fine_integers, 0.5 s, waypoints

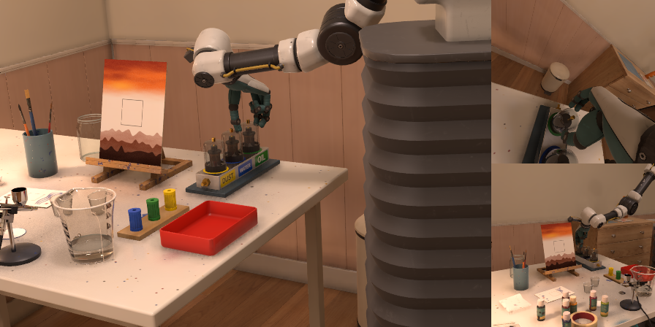R 390 -523 839, 0 0 -100, -68 -73 0, 48, tips 15 15 124, 24 78 125, 6 79 125, -10 40 66, -22 39 60. Base. Camera 205 1306 1338, 10 -95 -31, -99 -9 -6
38950,-52340,83932,29219,-11483,53,4845,1522,1517,12446,2421,7829,12537,600,7895,12534,-978,4004,6591,-2152,3881,5955,0,0,0

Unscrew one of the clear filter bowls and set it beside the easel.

38918,-52435,84000,31388,-1514,7,2699,1547,2851,12266,2355,7017,12455,593,7121,12454,-978,4004,6391,-2151,3981,5755,-5,-8,2
